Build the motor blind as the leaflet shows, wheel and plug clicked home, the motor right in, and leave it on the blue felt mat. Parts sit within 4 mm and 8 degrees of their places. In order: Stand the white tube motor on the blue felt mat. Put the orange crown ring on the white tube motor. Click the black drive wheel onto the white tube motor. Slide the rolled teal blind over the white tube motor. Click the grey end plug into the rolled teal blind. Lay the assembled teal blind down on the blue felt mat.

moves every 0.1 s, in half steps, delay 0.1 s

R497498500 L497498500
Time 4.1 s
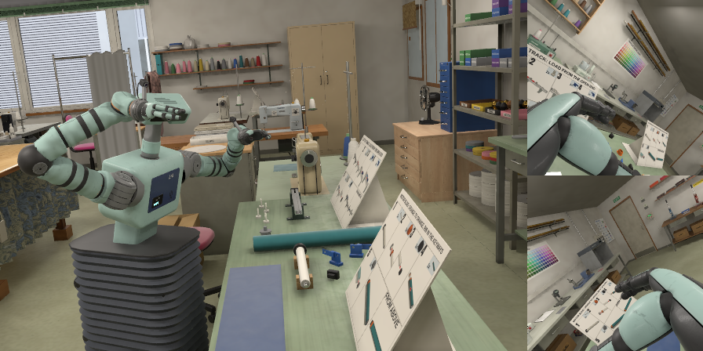C512 R439530624598521501502497400081t513490603i518589604m503590605e334554623 L485569750484502401402507516081t513510603i518411604m503411605e447615852

R497498500 E510502
L499496501 E535507
E564514
E583518
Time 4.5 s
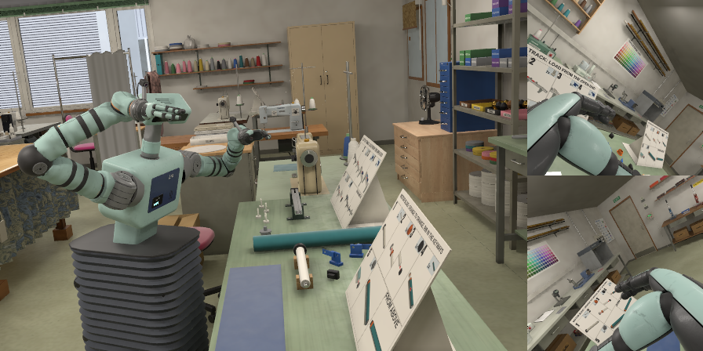C512 R439530624598521501502497400081t513490603i518589604m503590605e334554623 L485569750484502401402507516081t513510603i518411604m503411605e447615852

E581517
E557512
hold
hold
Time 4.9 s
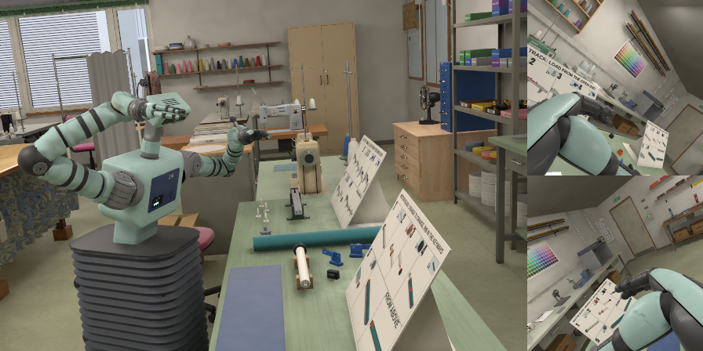C512 R439530624598521501502497400081t513490603i518589604m503590605e334554623 L485569750484502401402507516081t513510603i518411604m503411605e447615852

hold
hold
hold
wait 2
R494488502e483476522 L494488502e500494500
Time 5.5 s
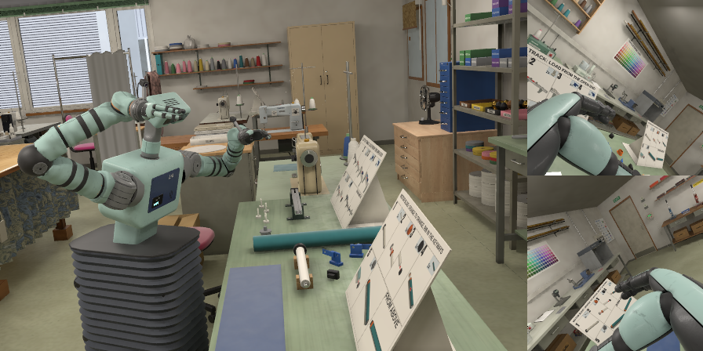C512 R439530624598521501502497400081t513490603i518589604m503590605e334554623 L485569750484502401402507516081t513510603i518411604m503411605e447615852

R491470504499500498500e462442550 L493470503499500498500e497478499
R487452505e459420559 L491452504e496460500
R489444504e469412556 L493446503e496448500
R494446500e480416547 L496448501e496446501
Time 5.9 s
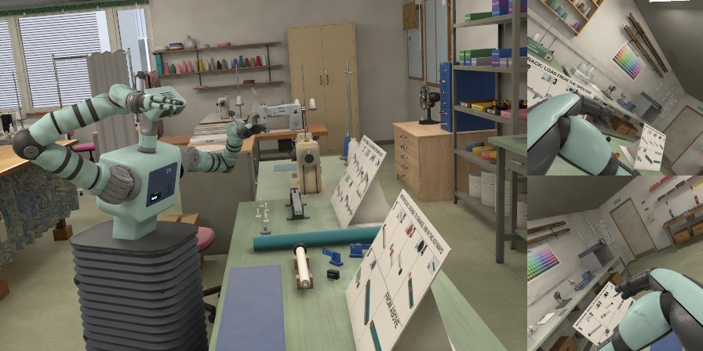C512 R438522625598520501501497400081t513490603i518589604m503590605e328544632 L484561751484501401402508516081t513510603i518411604m503411605e446610852

R501456497e488424535 L502456499e494450502
R505462496e492430529 L504462499e494454500
R505470496e493432526 L503470497e490458502
R503486497e496444521 L504484499e488470503
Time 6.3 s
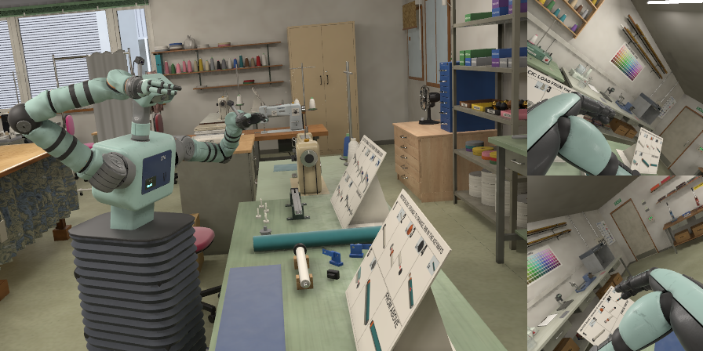C512 R438513624598520501501497400081t513490603i518589604m503590605e324526641 L484552751484502401402508516081t513510603i518411604m503411605e445599852

R502498499501500502500e501472513 L500496500501500502500e494488500
Re502494506
hold
hold
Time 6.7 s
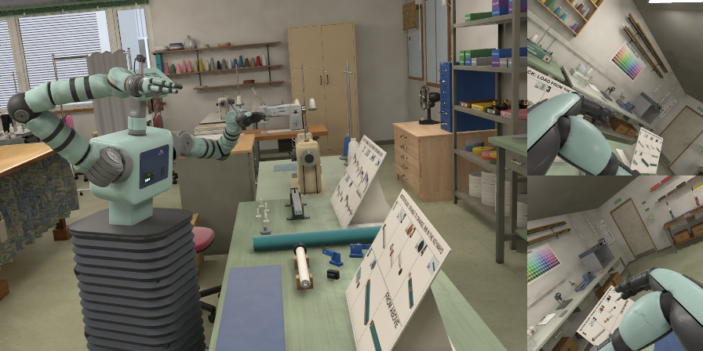C512 R439513624598521501502498400081t513490603i518589604m503590605e324519644 L485552750484502401402507516081t513510603i518411604m503411605e444595853

hold
B500498500
L496496501 B501494502
B503489504
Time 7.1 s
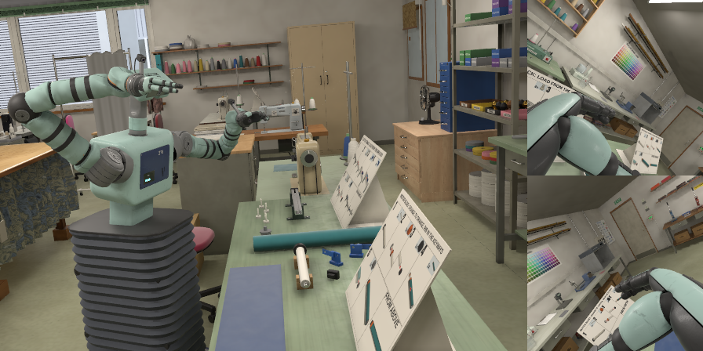C512 R439512624598521501502497400081t513490603i518589604m503590605e324519644 L484552750484502401402507516081t513510603i518411604m503411605e444595852

B504483505
B506477506
B507472508
B508467510
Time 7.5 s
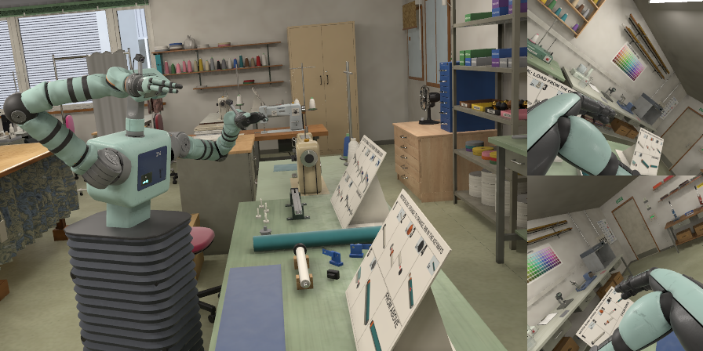C512 R440512617598521503503497400081t513490603i518589604m503590605e324519636 L483552744486502401401507514081t513510603i518411604m503411605e441595846

B510462511
B511457512
B512453513
B513448515
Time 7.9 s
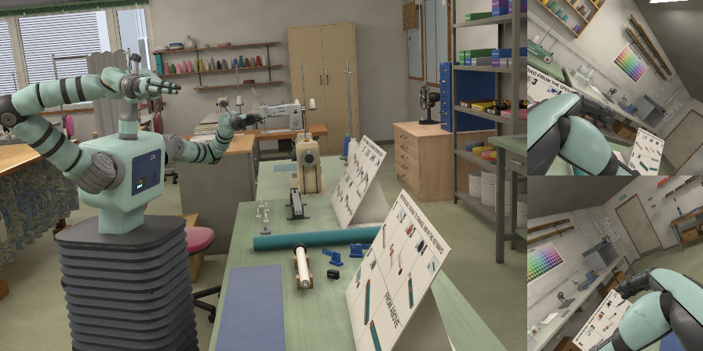C512 R442512601597521506507497400081t513490603i518589604m503590605e326519617 L481552730489502401401507511081t513510603i518411604m503411605e435595832

B514444516
B515442517
B516439518
R498498499 B517436518
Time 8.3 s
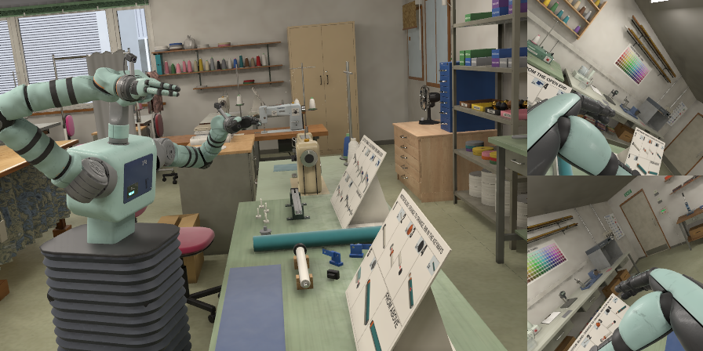C512 R445512579597521511512498401081t513490603i518589604m503590605e329519591 L477552710494502400400507506081t513510603i518411604m503411605e427595810

B517434519
B517432520
B518431520
B518430520
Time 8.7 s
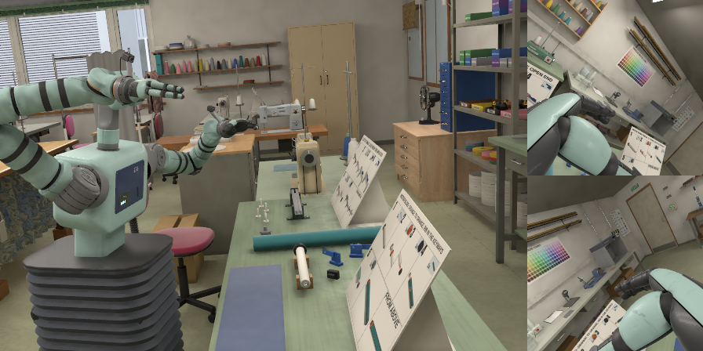C512 R451512554596521517518498402081t513490603i518589604m503590605e334519559 L475552686500502400400507500081t513510603i518411604m503411605e419595784

B518430520
B518430520
B518431520
B518432520
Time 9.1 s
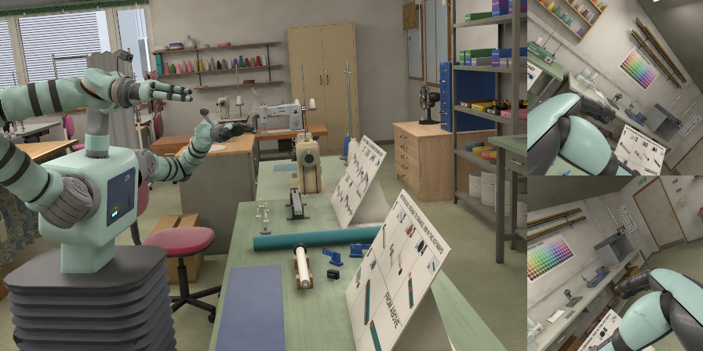C512 R459513527595521523524498403081t513490603i518589604m503590605e341519525 L475552661506502400400507494081t513510603i518411604m503411605e413595755

B517434519
B517436518
B516438518
B515441517
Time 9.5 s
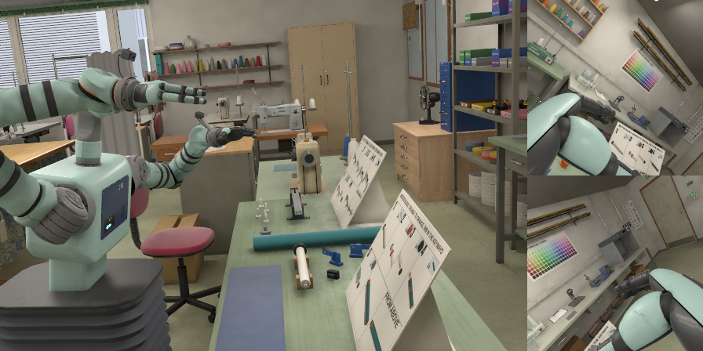C512 R467513503593521528530498404081t513490603i518589604m503590605e350519494 L475551637512502401401507488081t513510603i518411604m503411605e408595727

B514444516
B513448515
B512452514
B511456512
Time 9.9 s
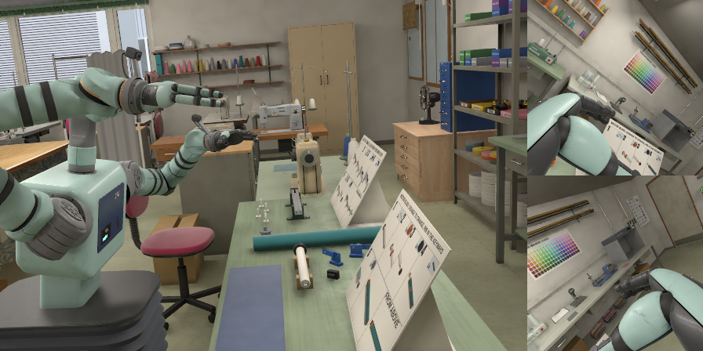C512 R476513483592521533534498406081t513490603i518589604m503590605e359519467 L477551617517502401402507483081t513510603i518411604m503411605e405595704

B510461511
B509466510
B508471509
B506476507
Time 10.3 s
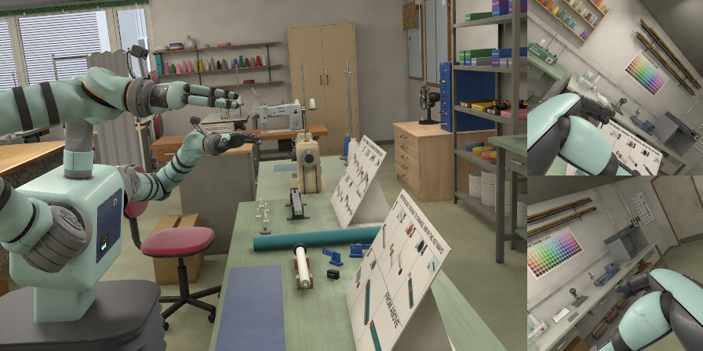C512 R482513469591521536537498407081t513490603i518589604m503590605e366519449 L479551604520502402402507480081t513510603i518411604m503411605e404595687

B504482505
B503488503
B502493502
hold
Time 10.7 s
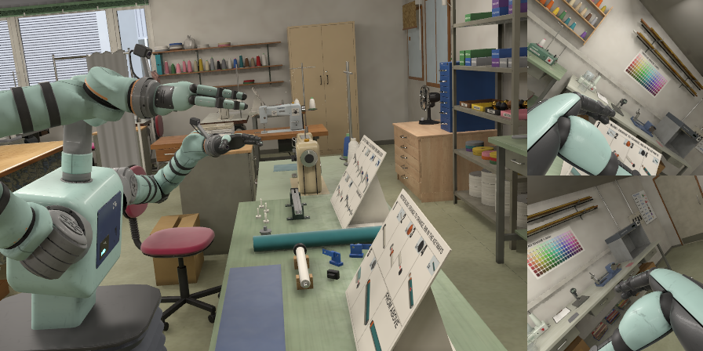C512 R484513464590521537539498408081t513490603i518589604m503590605e370519441 L480551598522502402403507478081t513510603i518411604m503411605e404595679

hold
hold
hold
hold
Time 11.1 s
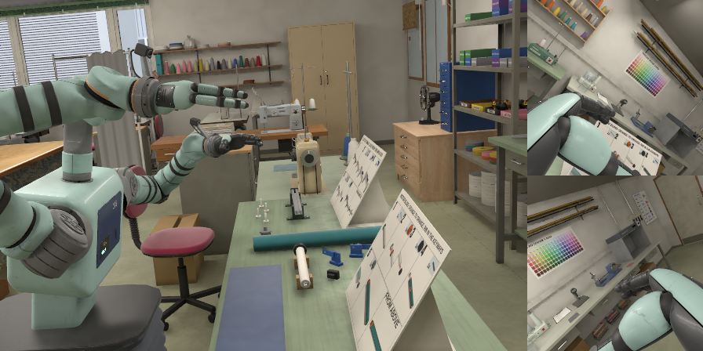C512 R485512465590521537539497408081t513490603i518589604m503590605e370519440 L480552599522502402403507478081t513510603i518411604m503411605e404595678

hold
hold
hold
hold
L496496498496502502500
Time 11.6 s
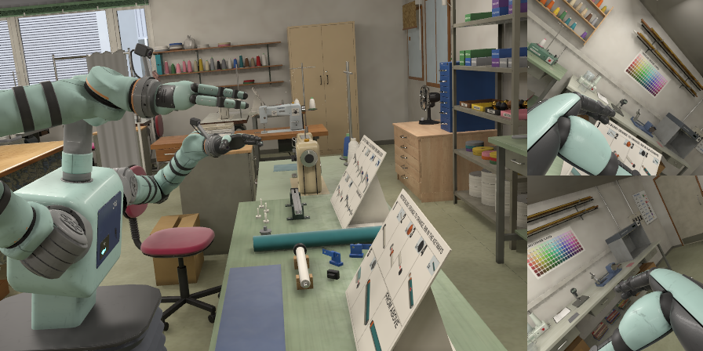C512 R485512464590521537539498408081t513490603i518589604m503590605e370519440 L480552599522502402403507478081t513510603i518411604m503411605e404595678

L496490494486506506500e504502498
L494482490470512512500e506504498
L492472488452520522500e510508496
L492464490436528530500e514512494
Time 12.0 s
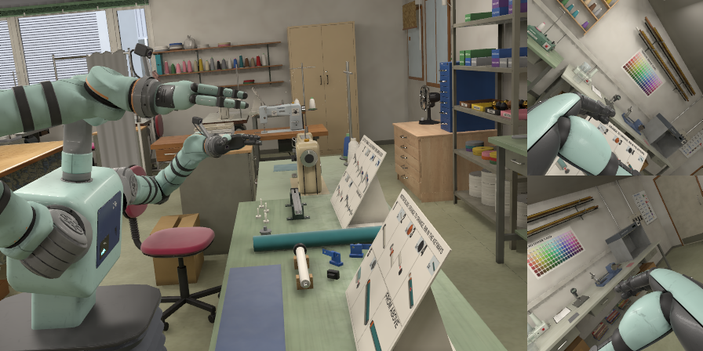C512 R485513464590521537539498408081t513490603i518589604m503590605e370519440 L479549597515487402401496485081t513510603i518411604m503411605e404595678

L496456498422534538500e518514492
L504450508406540548500e522518490
L516450524394544558500e524520488
L534456540384548566500e526522486
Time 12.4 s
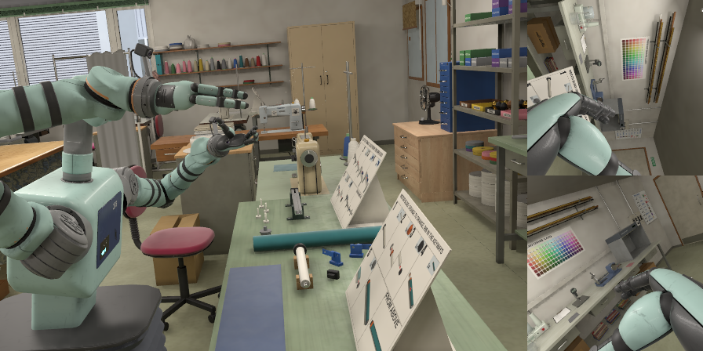C512 R485512464590521537539498408081t513490603i518589604m503590605e370519440 L479537599505432427410466526081t513510603i518411604m503410605e408598676

L554472554372552574500e530522484
L574498564366554578500e532520484
L592534566362552584500e532520482
L600568558360548586500e534516482
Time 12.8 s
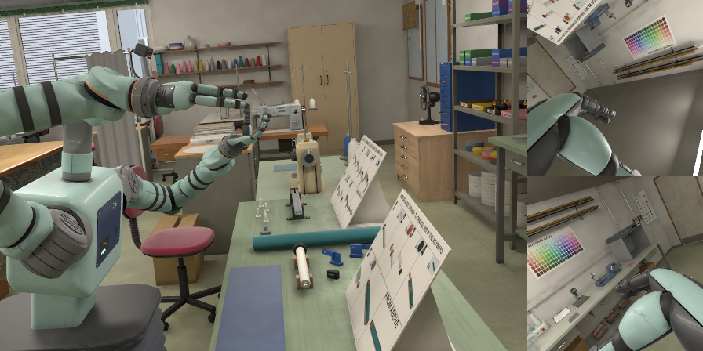C512 R485513464590521537539498408081t513490603i518589604m503590605e370519440 L495534614542409505453483586081t513510603i518411604m503410605e415603673

L602602542360542586500e534514480
L594632520362534586500e536512480
L578652498370524586500e536508480
L556662478382512586500e536506480
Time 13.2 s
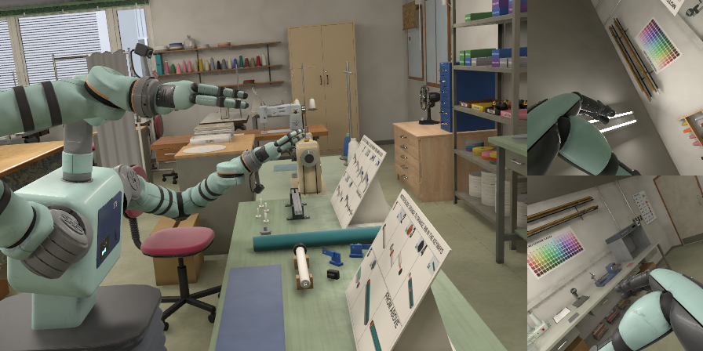C512 R485513464590521537539498408081t513490603i518589604m503590605e370519440 L519561622589489545468554578081t513510603i518411604m503410605e423608668

L530658462396502584500e534504478
L508648452410496578500e532502480
L490632450426490572500e530502482
L478610454442486564500e528500482
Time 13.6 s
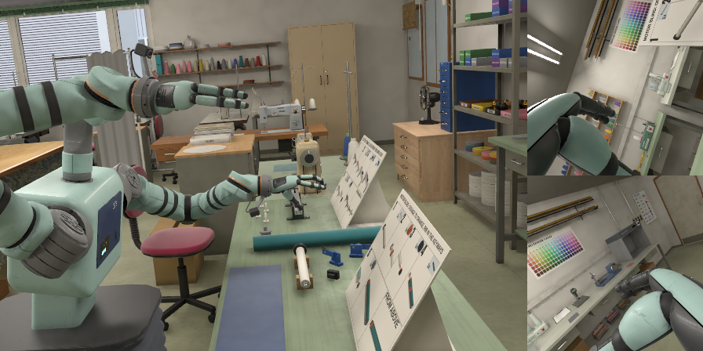C512 R485513464590521537539498408081t513490603i518589604m503590605e370519440 L524599613570567522429564529081t513510603i518411604m503410605e430610663

L472588458456486554500e524498484
L470568466468488544500e518498488
L474548476478490534500e516500490
L482528484486492522500e512500492
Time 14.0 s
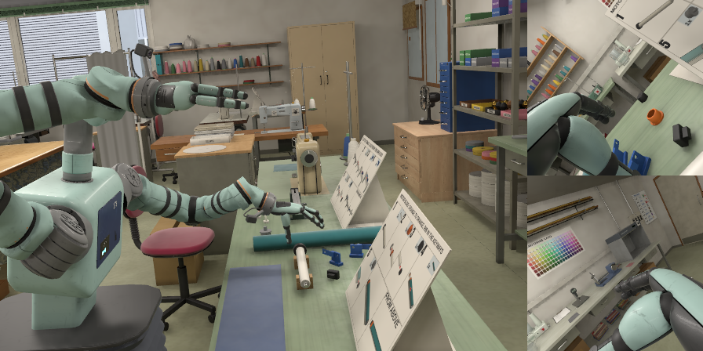C512 R485513464590521537539498408081t513490603i518589604m503590605e370519440 L517619604538592503408538505081t513510603i518411604m503410605e434610659

L490510492494496512500
L496500498
hold
hold
hold
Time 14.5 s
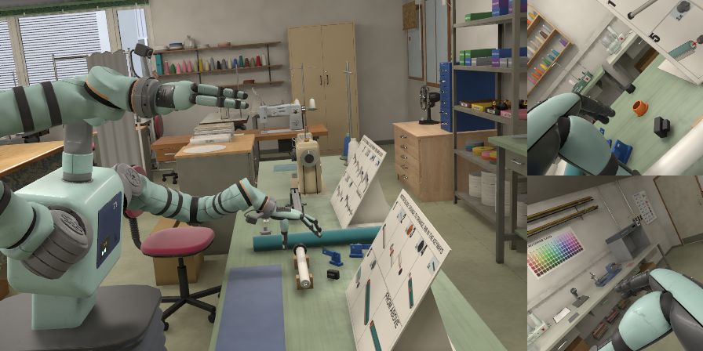C512 R485512464590521537539498408081t513490603i518589604m503590605e370519440 L516622602530595500405530501081t513510603i518411604m503410605e436610658

hold
L498494500
hold
L498494500
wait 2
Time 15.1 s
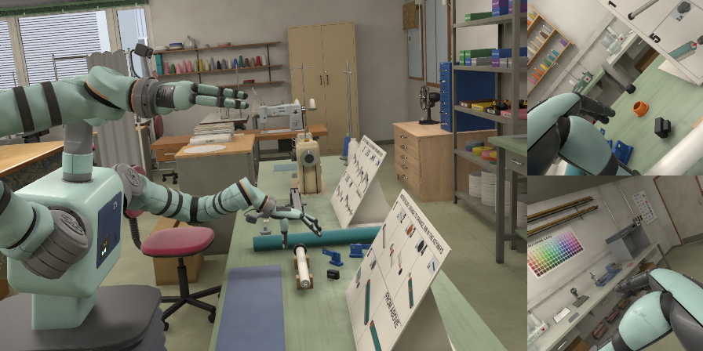C512 R485513464590521537539498408081t513490603i518589604m503590605e370519440 L516621602531595500405531501081t513510603i518411604m503410605e436610658

hold
L496518504t500495501i500505501m500505500
L494538508t500490501i500510501m500511500
L494548508498502498500t500489501i500512501m500512500
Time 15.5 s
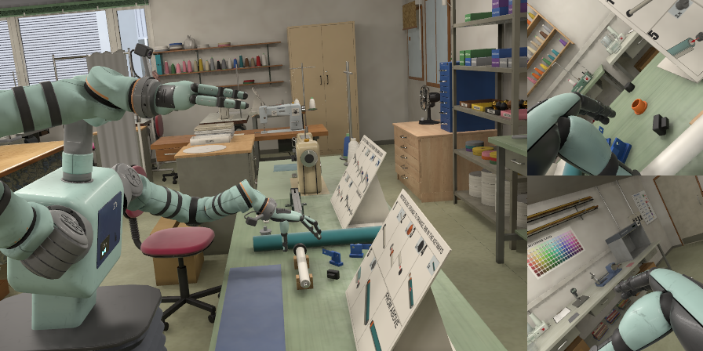C512 R485513464590521537539498408081t513490603i518589604m503590605e370519440 L515624603530595500405530501081t513508604i518414605m503413605e435610659

L494552508t500487500i500512500m500512500
L496546506t500498500i500501500m500501500
L498534502t500488500i500507500m500504500
L498524500t500497500i500503500m500504500
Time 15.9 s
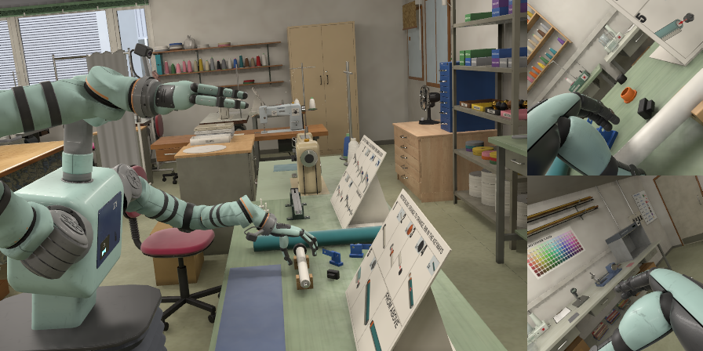C512 R485512464590521537539498408081t513490603i518589604m503590605e370519440 L515635604531595499405531501060t513497605i518424606m503423605e430615659

L498516500t500496500
L498506500t500497500i500502500m500502500
Lt501485498i500509499m500504499
Lt500496500i500502500m500502500
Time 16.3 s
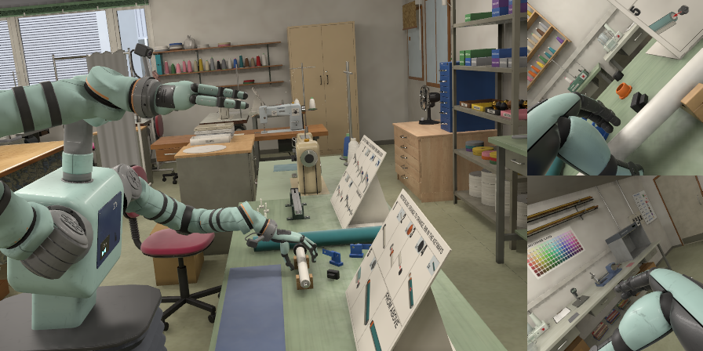C512 R485513464590521537539498408081t513490603i518589604m503590605e370519440 L515638604531595499405531501050t513491605i518429606m504428605e428617659

Lt500504500i500499500m500501500
hold
hold
L498498500t500496500i500505500m500505500
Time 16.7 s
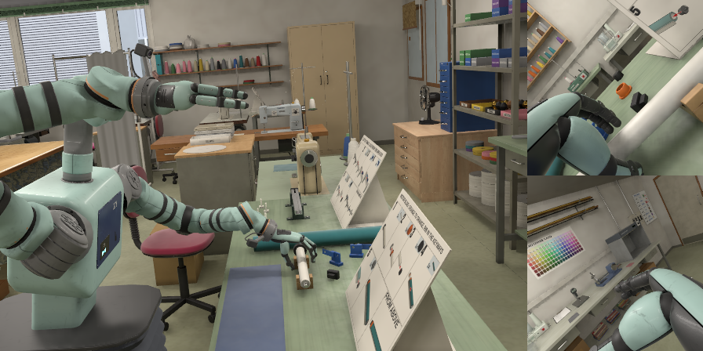C512 R485512464590521537539498408081t513490603i518589604m503590605e370519440 L515638604531595499405531501048t513491605i518430605m504430605e428617659

Lt500495500i500505500
Li500505500m500505500
L498498500t500496500i500505500m500505500
Lt500496500i500505500m500505500
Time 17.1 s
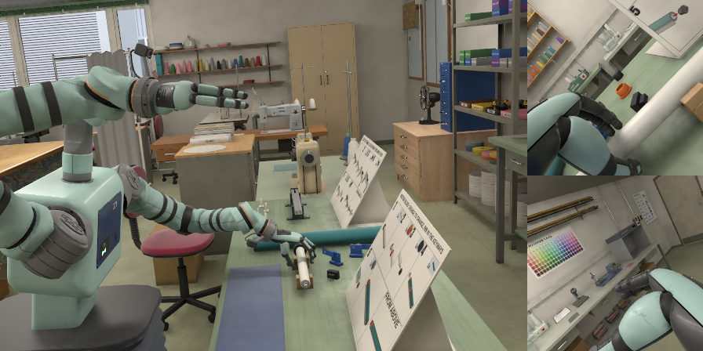C512 R485512464590521537539498408081t513490603i518589604m503590605e370519440 L515639604531595499405531501039t513487605i518435606m504434605e428617659

Lt500496500i500506500m500505500
Lt500496500i500506500m500505500
Lt500495500i500506500m500505500
Li500506500m500505500
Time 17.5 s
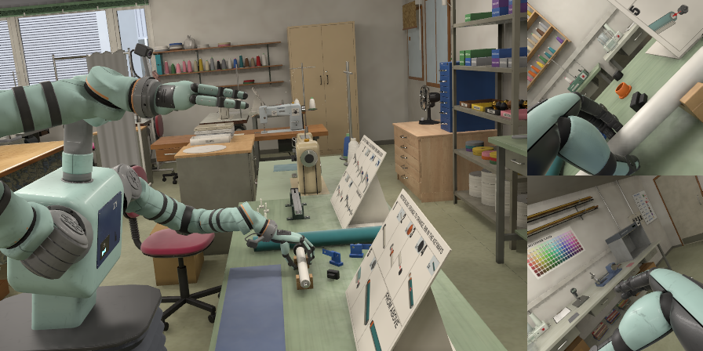C512 R485512464590521537539498408081t513490603i518589604m503590605e370519440 L515639604531595499405531501028t513483605i518442606m504441605e428617659

Lt499495500i500506500m500505500
Lt499495500i500501500m500505500
Lt499500500m500505500
Lt501493498i500507498m500502499
Lt501486496i500512496m500503498
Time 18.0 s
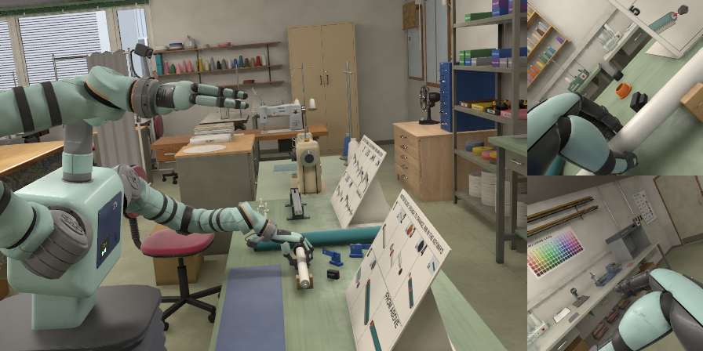C512 R485513464590521537539498408081t513490603i518589604m503590605e370519440 L515639604531595499405531501022t513479605i518445606m504445606e428617659

Lt502479493i499515495m500505497
L498492500
L498474498m500506498
L498450498502500500500
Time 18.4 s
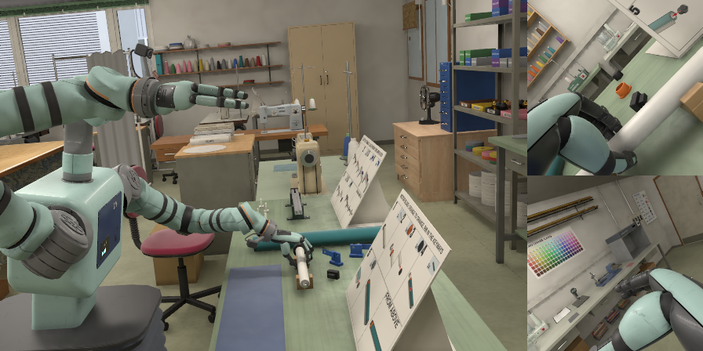C512 R485513464590521537539498408081t513490603i518589604m503590605e370519440 L515639604531595499405531501019t513478604i517447605m503446605e428617659

L498430498
L498416498e530462506
L498410500e532456508
L498410500e532458504
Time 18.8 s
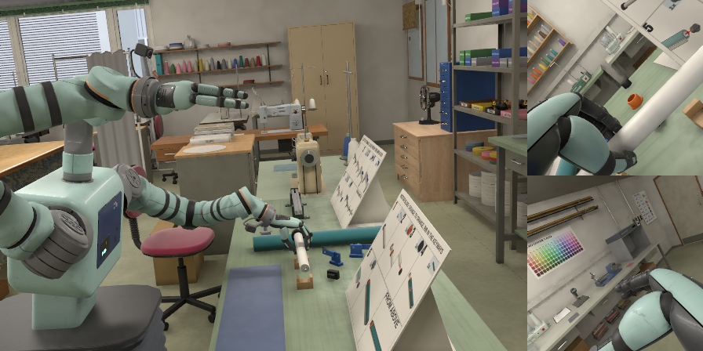C512 R485512464590521537539498408081t513490603i518589604m503590605e370519440 L515625604531595500405531502019t513478604i517447605m503446605e433612660

L496416496496500502500e530462500
L492426488492500502500e526466498
L488446476484502502500
L482468462476506506500
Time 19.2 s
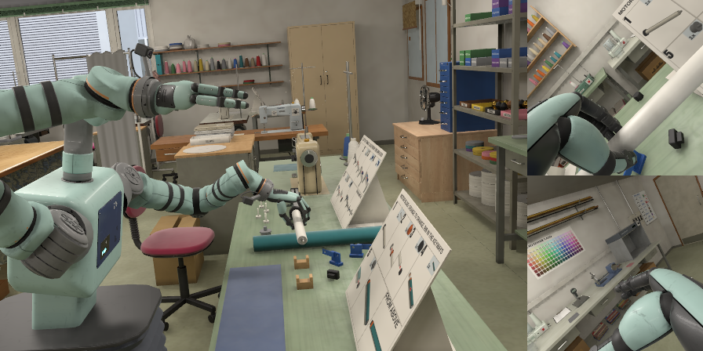C512 R485512464590521537539498408081t513490603i518589604m503590605e370519440 L514608603530595497405530501019t513478604i517447605m503446605e439603660

L478482452470508508500
L478488448466508506500
L476490448466508506500
L476492448466508508500
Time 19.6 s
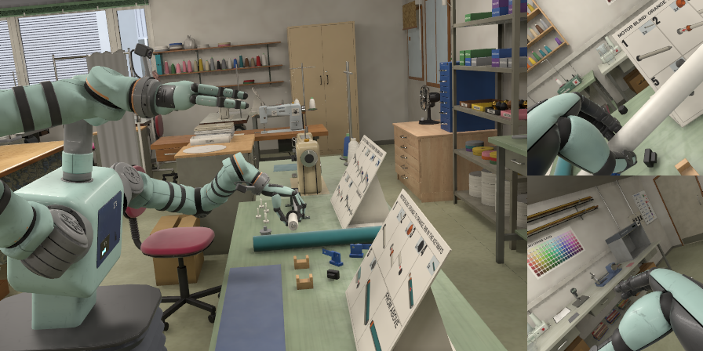C512 R485513464590521537539498408081t513490603i518589604m503590605e370519440 L510604592525594475403526500019t513478604i517447605m503446605e440604658

L476492446464508508500
L476492446464508508500
L476492448466506508500
L476492446466506508500
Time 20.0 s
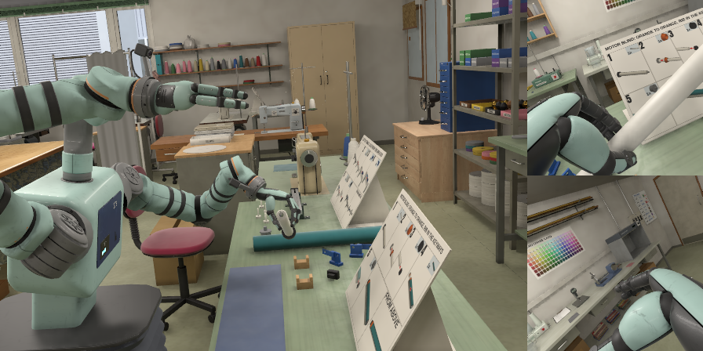C512 R485512464590521537539498408081t513490603i518589604m503590605e370519440 L505602579517585450402519499019t513478604i517447605m503446605e440610655

L476494446466508506500
L476494446466508506500e490548464
L476496446464508508500e488550460
L476498446464508508500e486548460
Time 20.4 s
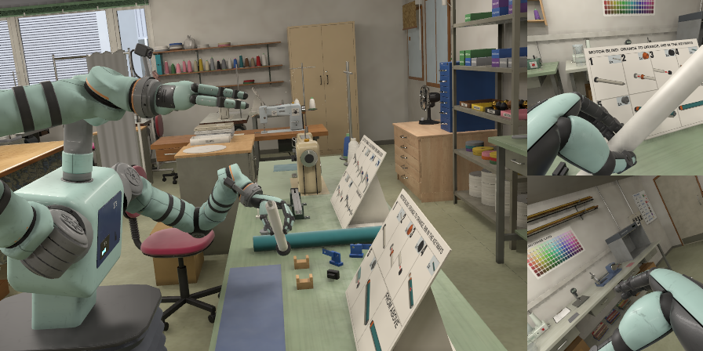C512 R485512464590521537539498408081t513490603i518589604m503590605e370519440 L500601566509570429401513500019t512478604i517447605m503446605e439618648

L476500446466508508500e482548458
L476502448466508508500
L478510454464508506500
L482518462464508506500
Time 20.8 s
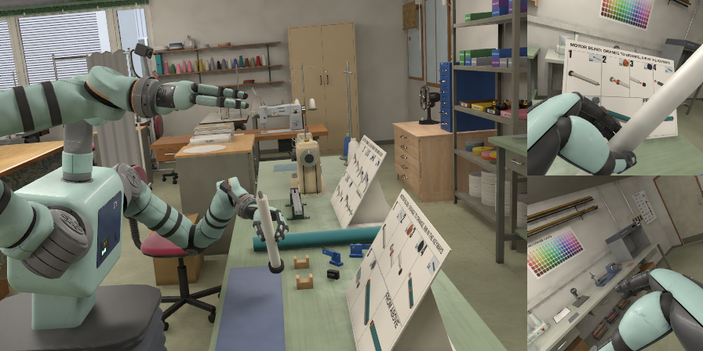C512 R485512464590521537539498408081t513490603i518589604m503590605e370519440 L494601554500549413400507504019t512478604i517447605m503446605e435629639

L486528470466508508500
L490536476466508508500
L490538478466506508500
L490536480466506508500
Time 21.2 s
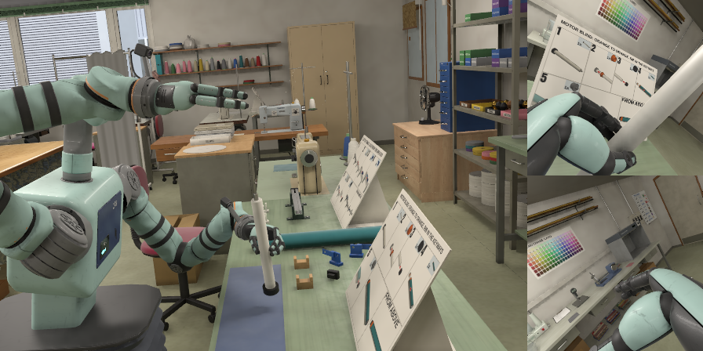C512 R485513464590521537539498408081t513490603i518589604m503590605e370519440 L491607546492524403400503509019t512478604i517447605m503446605e425639631

L490530484472506506500
L492524488478504504500
L496512494
hold
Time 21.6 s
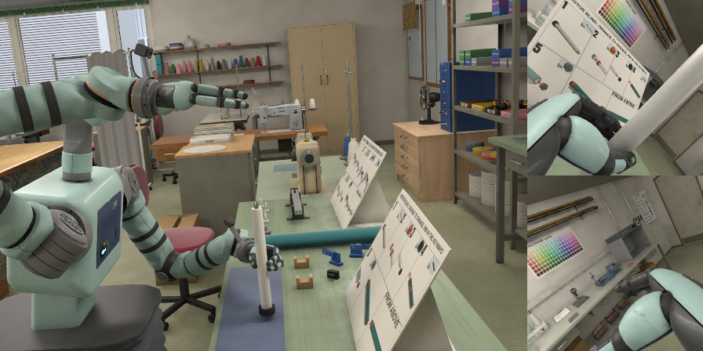C512 R485513464590521537539498408081t513490603i518589604m503590605e370519440 L490614542487502401401500513019t512478604i517447605m503446605e417643628

L498496500500500500500
hold
hold
L498502502
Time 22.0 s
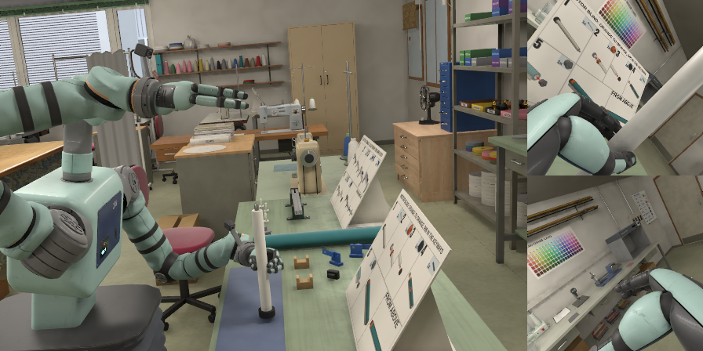C512 R485513464590521537539498408081t513490603i518589604m503590605e370519440 L490614542487501401401500513019t512478604i517447605m503446605e417643628

L498506500500500502500
L498506500
L498506500
L498506502
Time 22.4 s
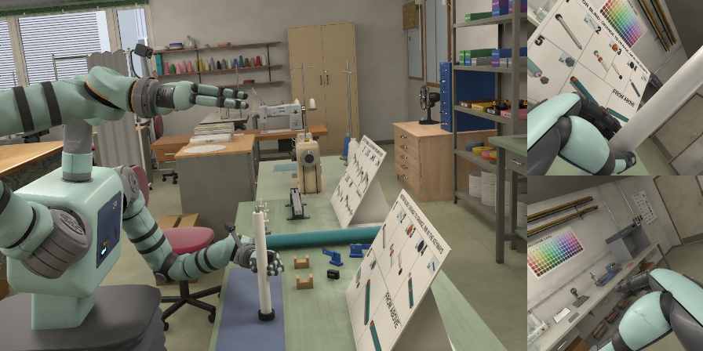C512 R485513464590521537539498408081t513490603i518589604m503590605e370519440 L490616541487500401401499513019t512478604i517447605m503446605e416643628

L498504502
L498504502
L498496502
hold
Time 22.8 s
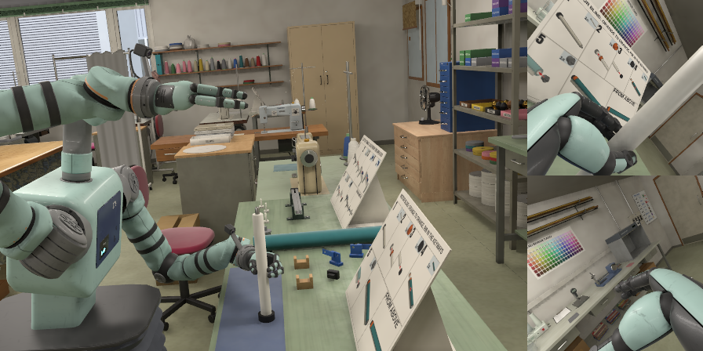C512 R485512464590521537539498408081t513490603i518589604m503590605e370519440 L489617541487500401401499513019t513478604i517447605m503446605e416643628

L500496502
hold
hold
hold
L498498502t502488497i500508497m500504498
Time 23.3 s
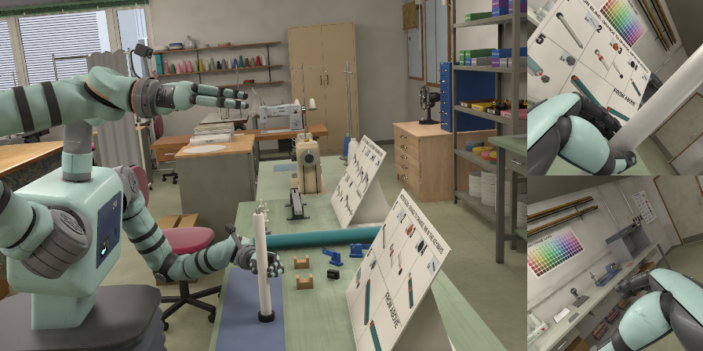C512 R485513464590521537539498408081t513490603i518589604m503590605e370519440 L490617541487500401401499513019t512478604i517447605m503446605e416643628

L498500502t500498500i500501500m500501500
Lt500501500i500499500m500499500
Lt500501500i500499500m500498500
Lt500501500i500498500m500498500
Lt500502500i500498500m500497500
